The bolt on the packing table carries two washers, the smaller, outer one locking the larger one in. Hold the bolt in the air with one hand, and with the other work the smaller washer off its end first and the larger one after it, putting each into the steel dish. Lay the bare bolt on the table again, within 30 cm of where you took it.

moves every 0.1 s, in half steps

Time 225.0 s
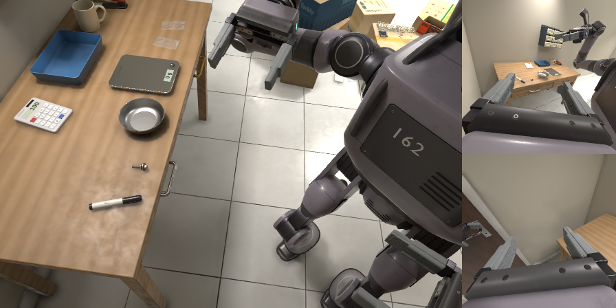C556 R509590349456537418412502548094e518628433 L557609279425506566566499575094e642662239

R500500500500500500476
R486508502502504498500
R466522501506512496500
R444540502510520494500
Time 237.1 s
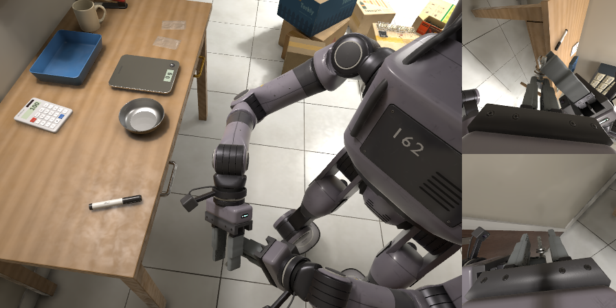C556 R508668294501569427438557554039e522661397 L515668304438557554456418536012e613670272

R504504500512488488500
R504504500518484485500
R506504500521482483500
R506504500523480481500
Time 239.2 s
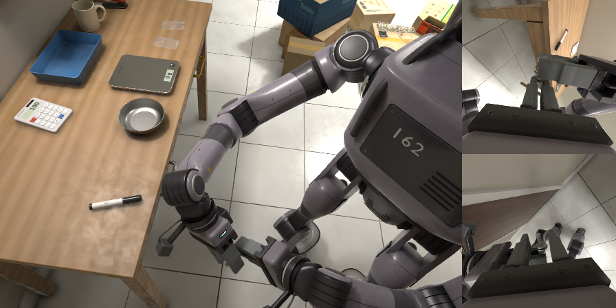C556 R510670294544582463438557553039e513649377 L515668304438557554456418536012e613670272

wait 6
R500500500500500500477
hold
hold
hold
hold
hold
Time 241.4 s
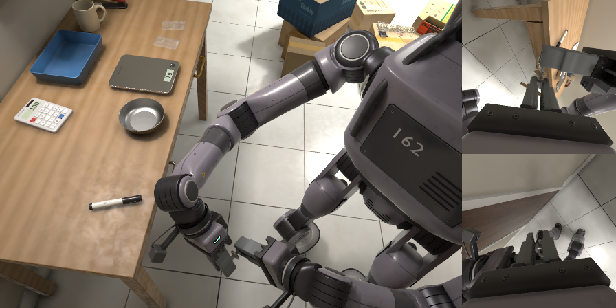C556 R507670291544582463438558553019e512647373 L515668304438557554456418537012e613670272

R462502487500506504500
R456502517500512508500
R452502557500518512500e494512560
R448504587500524516500e495518590
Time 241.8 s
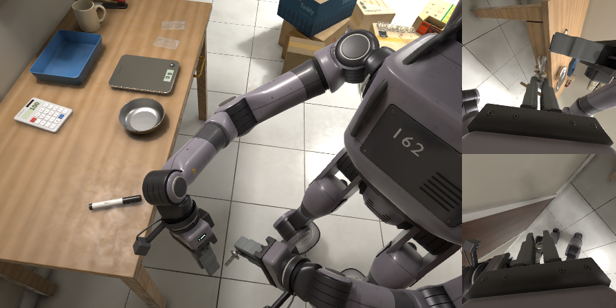C556 R498670295535584459440554559019e511646377 L515668304438557554456418536012e613670272

R447504597502524516500e497512598
R449504597504524516500e501504594
R449504595504524516500 L500500500
R447504597504526516500
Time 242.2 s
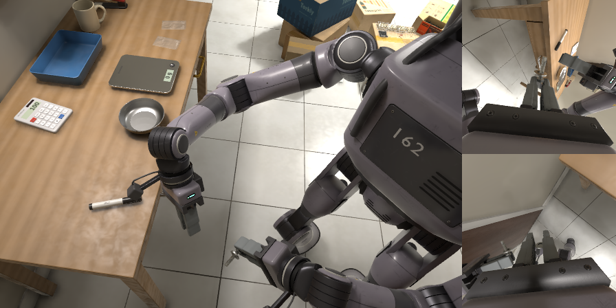C556 R487671316516588456445545570019e511647399 L515668304438557554456418536012e613670272

R447504599504526516500
R449504597506524516500
R449504599508524514500
R447506599508526514500
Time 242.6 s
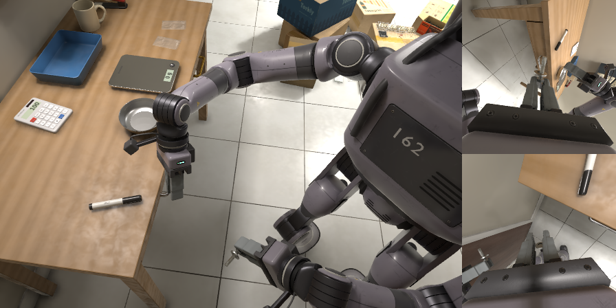C556 R477672334499590457454538580019e515643418 L515669304438557554456418536012e613670272

R447504601508526516500e526474573
R447504601508526516500
R449504601510526514500
R449504601510526514500
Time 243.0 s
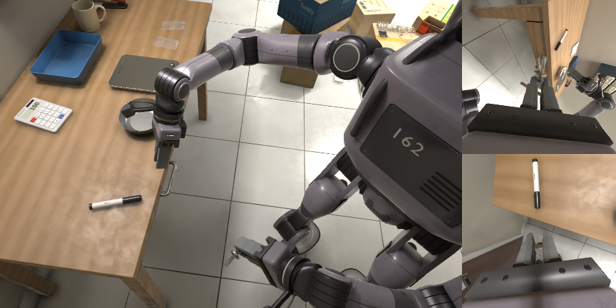C556 R464673359479592466469527591019e520636433 L515669304438557554456418536012e613670272

R447504601510526514500
R449504601512526514500
R447504603512526514500
R449502603512526514500e515448528
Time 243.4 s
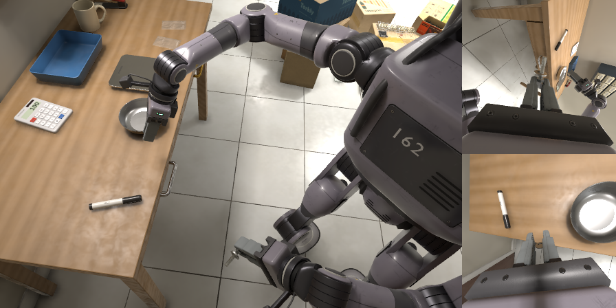C556 R452674381464591478485517597019e525624443 L515668304438557554456418536012e613670272

R449502601512526512500e513472518
R451506601514528512500e512498510
R451510601516528512500e506506504
R455522591514526510500
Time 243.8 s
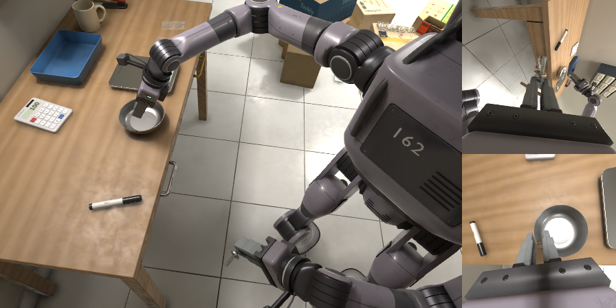C556 R441675403452588496504507600019e527621445 L515669304438557554456418536012e613670272

R460538571512522508500
R469556547510518506500
R481564521508510504500
R490560504504504502500
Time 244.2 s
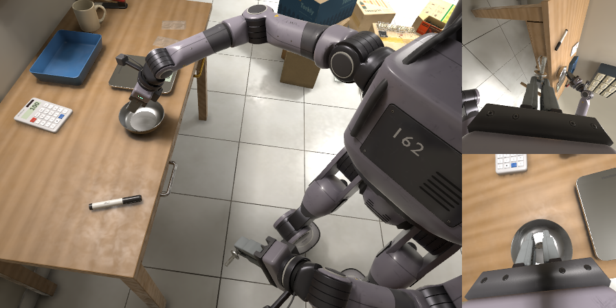C556 R434686414449585508517500599019e526629442 L515669304438557554456418537012e613670272

R494546498
R496534498
R498524500
R500516500
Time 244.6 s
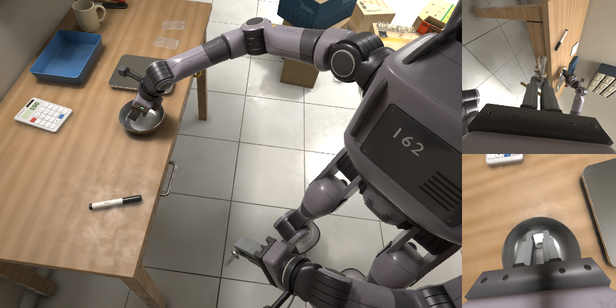C556 R433694414448585509517500598019e526635439 L515669304438557554456418536012e613670272

hold
hold
hold
R500500500500500500521
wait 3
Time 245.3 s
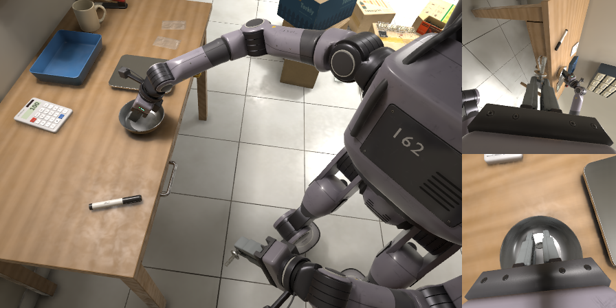C556 R433695414448585509517500598019e526635439 L515669304438557554456418536012e613670272

hold
hold
R502488500
R506464500
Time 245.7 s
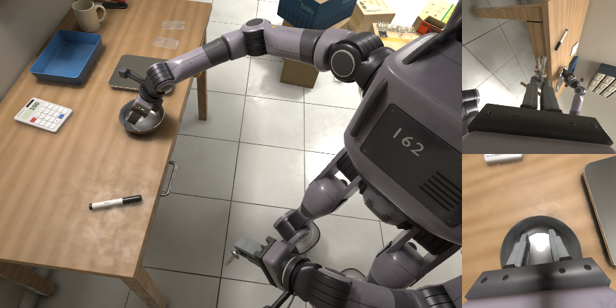C556 R434694414448585509517500599040e526635440 L515669304438557554456418536012e613670272

R510440494498498498500
R516424486494490498500
R527428465490482494500
R538442435488478490500e504452514
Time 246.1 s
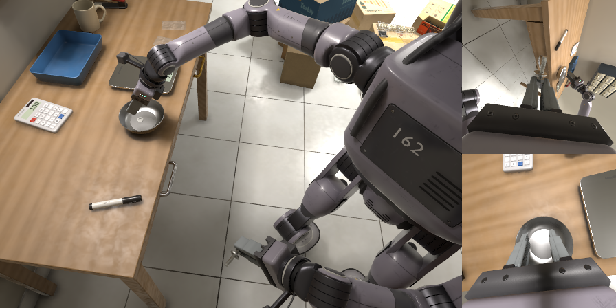C556 R438680410450587502510504599040e527621445 L515668304438557554456418536012e613670272

R544462417486476490500e502490504
R549478409486474490500
R551484403486474488500e494508494
R551486401488474488500e488522486
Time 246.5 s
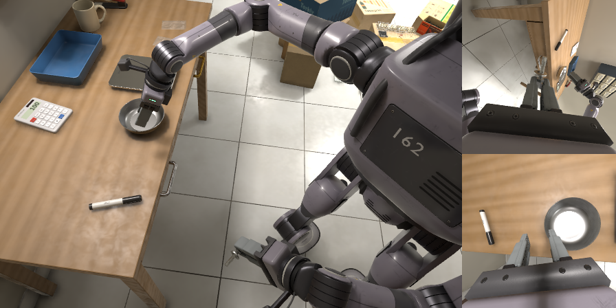C556 R448673391459590485492513599040e527620445 L515669304438557554456418536012e613670272

R551488401488472488500e487542478
R553488401488472486500e483550469
R553488401488474484500
R551486403488474486500
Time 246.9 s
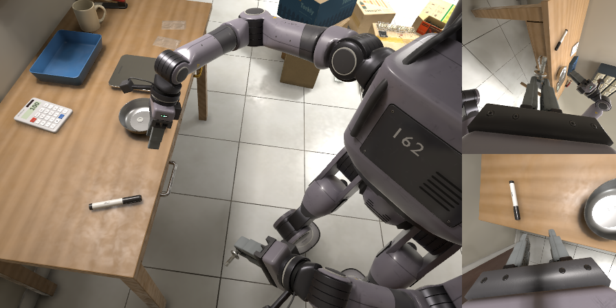C556 R460670369473591470474523594040e523629439 L515668304438557554456418537012e613670272

R553486405490474486500
R555486404490474484500
R553486401492474484500
R553486403492474484500
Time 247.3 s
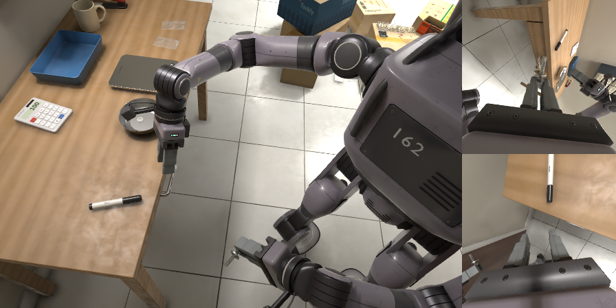C556 R471667349490591460459533585040e517638426 L515669304438557554456418537012e613670272

R555486406492474484500
R555486408492474484500
R555486408494474484500
R557484406494474484500
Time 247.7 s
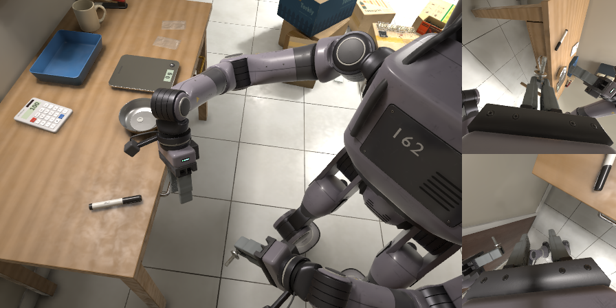C556 R482664330507589456449541575040e511643409 L515669304438557554456418537012e613670272

R555484408496474484500
R555484410497474482500
R553486411497474482500e497504406
R554490416498474484500
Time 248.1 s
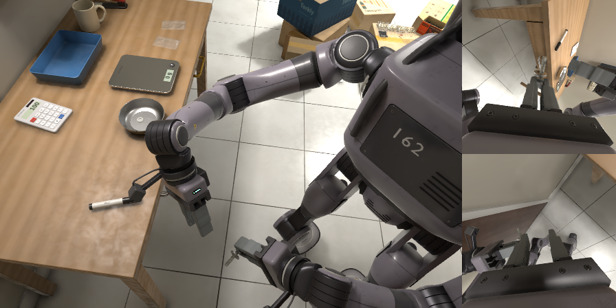C556 R495661308530585458440552562040e509644389 L515668304438557554456418537012e613670272

R554502426498478486500
R548522447498484490500
R543536469500490494500
R538544483500496496500
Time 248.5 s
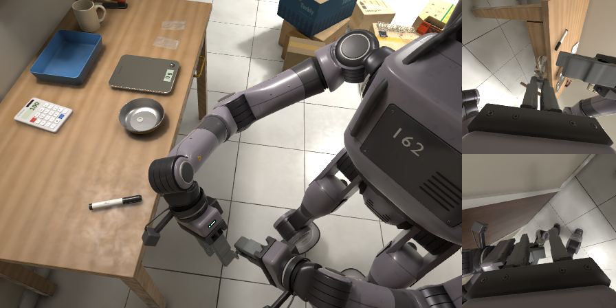C556 R506664296543582462437557553040e511645377 L515669304438557554456418536012e613670272

R530536493
R524524505
R516510508
R506502506
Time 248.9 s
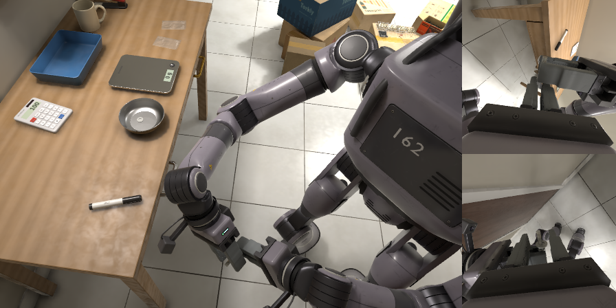C556 R512670296543582462438557553040e513649379 L515669304438557554456418536012e613670272

hold
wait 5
R500500500500500500479
hold
hold
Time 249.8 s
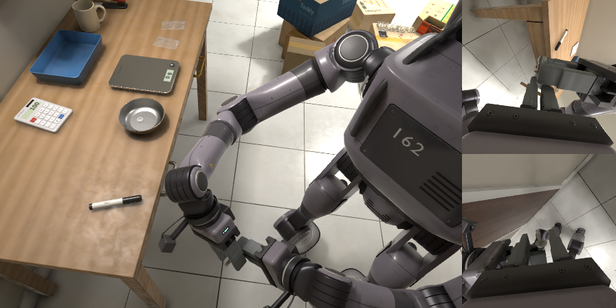C556 R512670296543582462438558553040e513649379 L515669304438557554456418536012e613670272

hold
hold
hold
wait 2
R492500494
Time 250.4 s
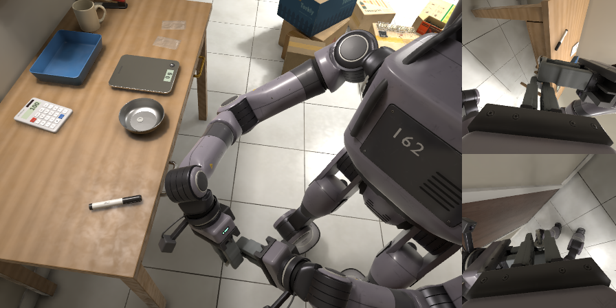C556 R511670296543582462438558553023e513649379 L515668304438557554456418536012e613670272

R484498488
R479498479
R475498473
R473500469
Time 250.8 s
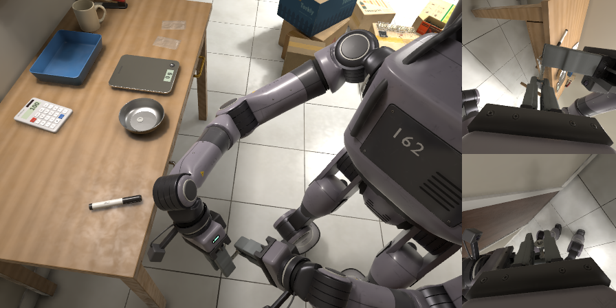C556 R506670291544582462438558553023e512647375 L515668304438557554456418536012e613670272

R469500475500502502500
R462502513500510508500
R454502555500518514500
R450502585500524516500e495518590
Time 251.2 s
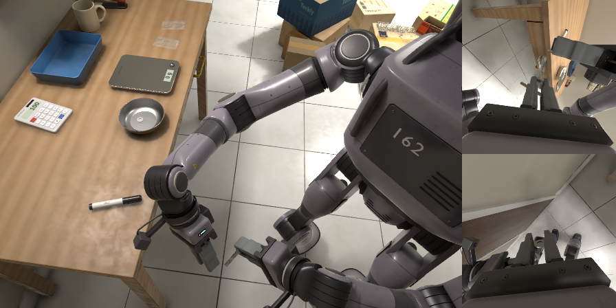C556 R498670297534584459439553559023e510645378 L515668304438557554456418536012e613670272

R451504595502526516500e501516598
R453506597502526516500e503508600
R453504599504526516500e507500600
R453504599504526516500
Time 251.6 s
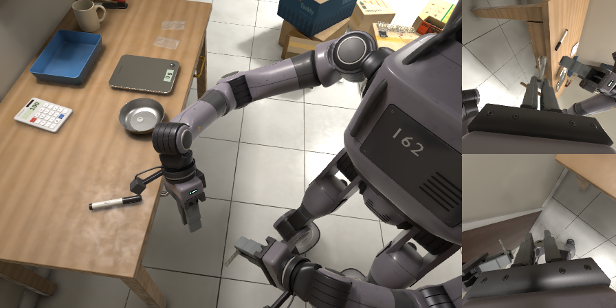C556 R487671318514588455446545571023e511647399 L515669304438557554456418536012e613670272

R453504601506526516500
R453504601506526516500
R453504599506526516500
R453504601508526516500
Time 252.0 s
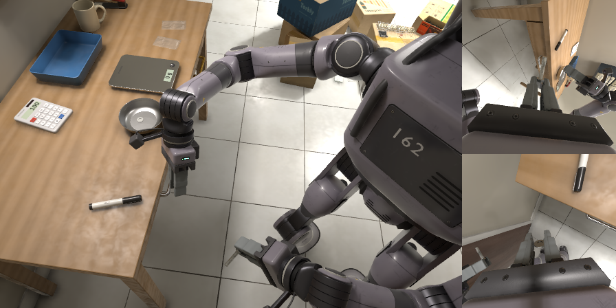C556 R477672340494590458457536583023e516643420 L515668304438557554456418536012e613670272

R453504603508526516500
R451504603510526516500
R451504603510528514500e530452565
R453504603510528514500e528440559
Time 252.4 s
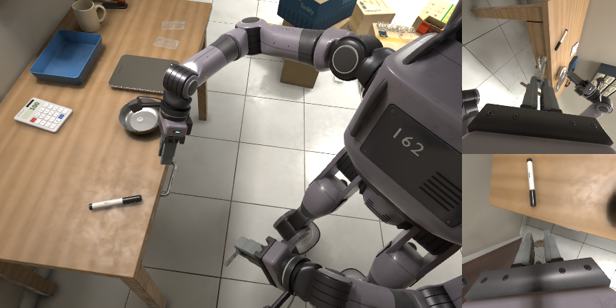C556 R467673362476591467471526592023e522632436 L515668304438557554456418536012e613670272

R455504603512526514500
R455502595512524514500e515388540
R460502585510522512500e502356516
R462502587510524512500e502366500 Le498502504
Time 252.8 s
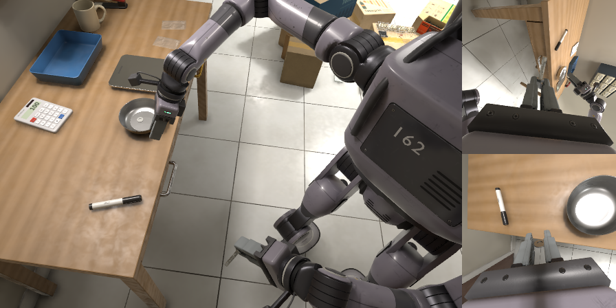C556 R457674382462590480486516598023e525608445 L515668304438557554456418536012e613670272

R457502597512526512500e504406492
R453502603512528512500
R455504603514526512500
R459520589514524510500
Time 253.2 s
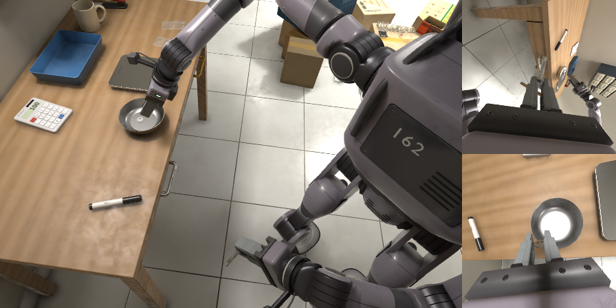C556 R448675404452587497505506600023e526594444 L515668304438557554456418536012e613670273

R462540571514524508500
R471558547512520506500
R481566523508512504500
R490560508504506502500
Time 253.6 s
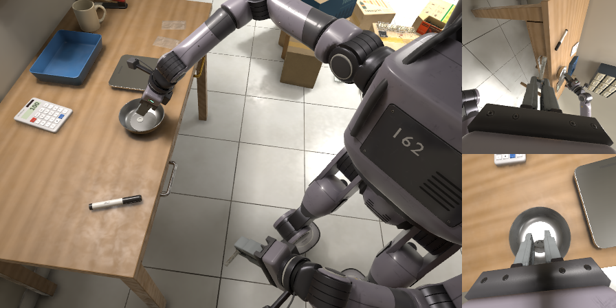C556 R442687413449585509517500599023e525610445 L515668304438557554456418536012e613670273

R494548502
R496532500
R500524498
R500516498
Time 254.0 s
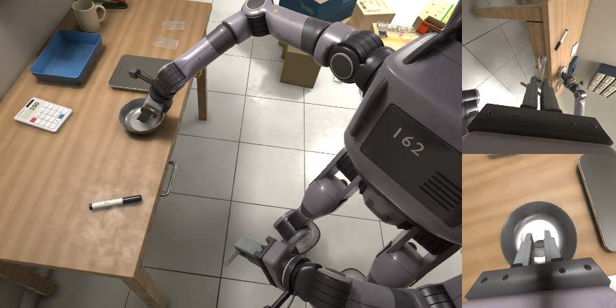C556 R441694413448585510518500598023e526622444 L515668304438557554456418536012e613670273

R500508500
hold
hold
R500500500500500500511
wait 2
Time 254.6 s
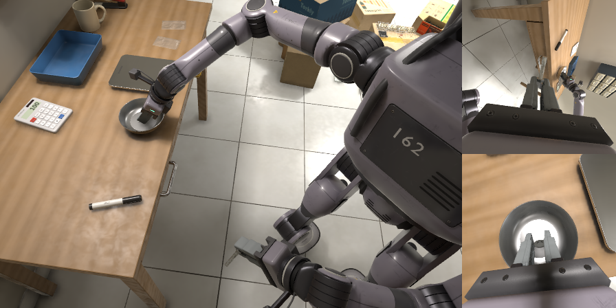C556 R441695413448585510518500598023e526623444 L515669304438557554456418536012e613670273

hold
hold
hold
R500496500
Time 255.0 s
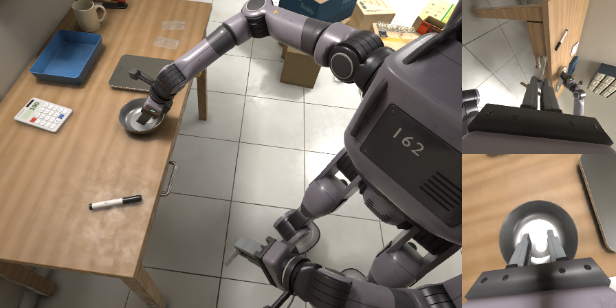C556 R441695413448585510518500598034e526623444 L515669304438557554456418536012e613670273

R498474498
R494450492
R495432478
R499430458498498500500
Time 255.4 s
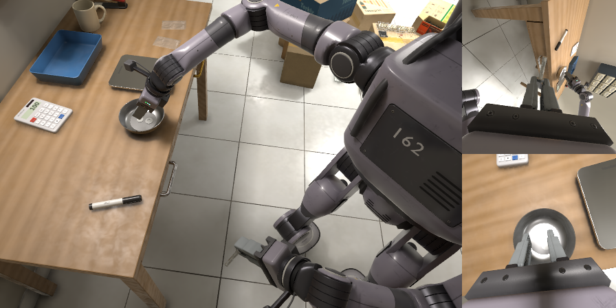C556 R440683409448585509517500598034e526618445 L515669304438557554456418536012e613670273

R510452428494490500500
R523478403490482498500
R527492391486476498500
R529496387484474498500
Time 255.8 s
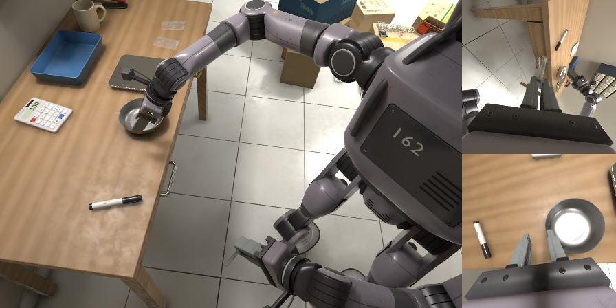C556 R445678388449586495503508600034e525624442 L515669304438557554456418536012e613670273

R533496389484472496500
R537492389484472494500
R543488393484472494500
R551486395484470494500
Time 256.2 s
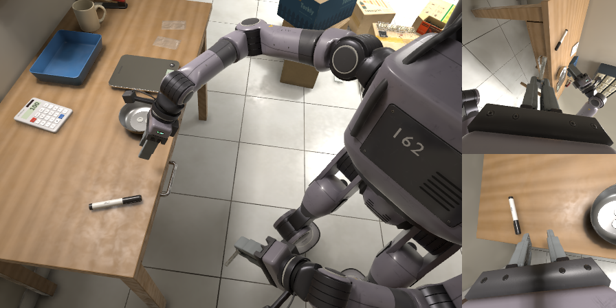C556 R454676365456586475483520597034e522633436 L515668304438557554456418536012e613670273

R557482398484470494500
R561480402484472492500
R565478408484472492500
R569476410486472492500
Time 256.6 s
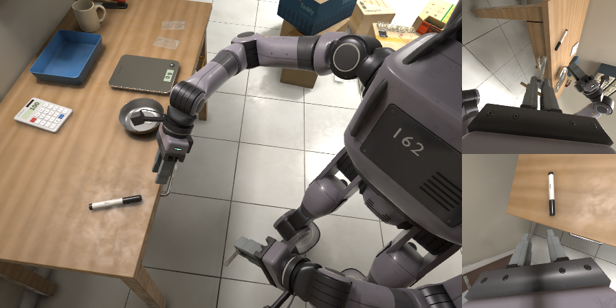C556 R468671344468584456464532588034e520639430 L515669304438557554456418536012e613670273

R573474412486472490500
R574474416486472490500
R576472418486472490500
R578470418488472488500
